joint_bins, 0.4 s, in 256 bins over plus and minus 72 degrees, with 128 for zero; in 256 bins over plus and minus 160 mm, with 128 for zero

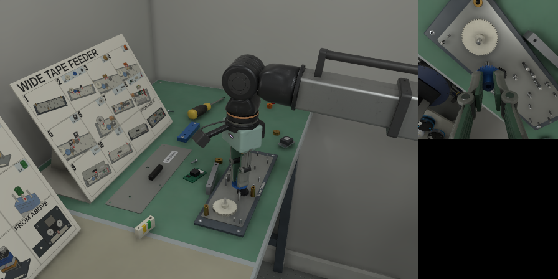R joints -1 94 109 141 0 -94 -49, 757 8 73, 0 0 -100, 76 -65 0, 13. Torso joints 580. Base. Camera 578 673 561, 30 -81 -50, -94 -35 0

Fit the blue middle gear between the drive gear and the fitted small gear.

128 128 128 128 128 128 127 22 128 128 128 128
